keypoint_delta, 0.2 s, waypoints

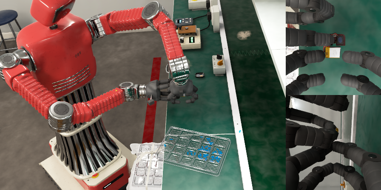R 41 963 1262, 100 0 -10, 0 100 0, 0, tips 18 -6 146, 18 5 146, -18 5 145, -18 -5 145. L 51 977 1208, 4 94 33, 100 -1 -9, 21, tips 18 18 131, 18 -19 131, -18 -19 130, -18 18 130. Camera 1050, -8 61 79, 99 13 0

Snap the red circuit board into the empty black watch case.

R500500500t500523487i498463472m500467477r500533477 L500500501489499502509499500t500495500i500505500m500505500r500495500
